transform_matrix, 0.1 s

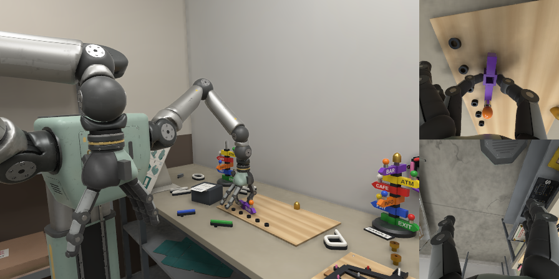R 444 -195 266, 0 0 -100, 0 100 0, 126, tips 0 -75 145, 23 74 147, 0 74 147, -23 74 147. L 247 556 36, 0 1 -100, 48 88 0, 18, tips 0 20 144, 23 -99 132, 0 -15 145, -23 -97 134. Base. Camera 880 -448 485, -63 77 -13, 78 63 -4
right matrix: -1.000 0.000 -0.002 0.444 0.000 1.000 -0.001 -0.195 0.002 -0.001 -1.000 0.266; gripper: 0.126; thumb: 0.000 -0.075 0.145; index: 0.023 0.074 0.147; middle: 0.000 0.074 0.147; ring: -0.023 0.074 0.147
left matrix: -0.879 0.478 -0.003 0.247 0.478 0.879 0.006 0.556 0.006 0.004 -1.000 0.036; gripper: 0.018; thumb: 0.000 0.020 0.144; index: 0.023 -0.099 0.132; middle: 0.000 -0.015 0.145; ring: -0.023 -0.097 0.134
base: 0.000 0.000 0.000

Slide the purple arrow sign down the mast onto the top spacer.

right matrix: -1.000 0.000 -0.001 0.444 0.000 1.000 0.000 -0.196 0.001 0.000 -1.000 0.266
left matrix: -0.879 0.478 -0.003 0.247 0.478 0.879 0.006 0.556 0.006 0.004 -1.000 0.043; gripper: 0.002; thumb: 0.000 -0.011 0.127; index: 0.023 -0.093 0.137; middle: 0.000 0.028 0.115; ring: -0.023 -0.092 0.138
